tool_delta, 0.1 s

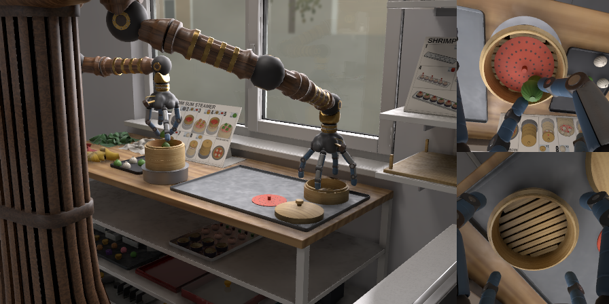R 372 587 1904, 0 100 0, -88 0 48, 185, tips 0 -102 179, 103 0 179, 0 103 179, -103 0 179. L -277 467 2184, -1 100 5, -97 0 -23, 30, tips 0 24 179, 136 0 166, 0 -25 178, -135 0 167. Base. Camera 670, 0 25 97, 100 0 0

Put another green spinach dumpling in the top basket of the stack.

R500500500500500500499i500500500m500500500r500500500 L545503506500501505496t500498500i500500500m500503499r495500495 B500500500
